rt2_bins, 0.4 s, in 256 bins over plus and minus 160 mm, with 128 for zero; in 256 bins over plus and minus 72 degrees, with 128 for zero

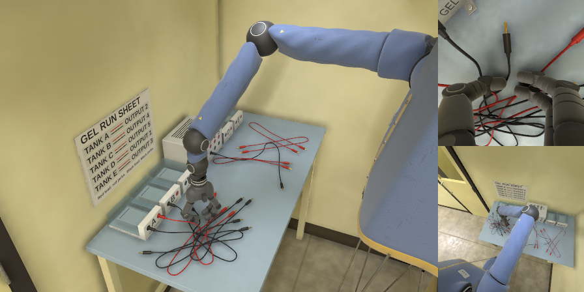R 725 16 4, -1 0 -100, -53 -85 0, 15, tips 0 -20 159, 15 18 160, -15 17 160. Base. Camera 136 843 1016, 43 -71 -55, -86 -51 -2

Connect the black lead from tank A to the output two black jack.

0 128 128 131 128 128 128 227 128 128 128 128 128 128 128 128 128 128 128 128
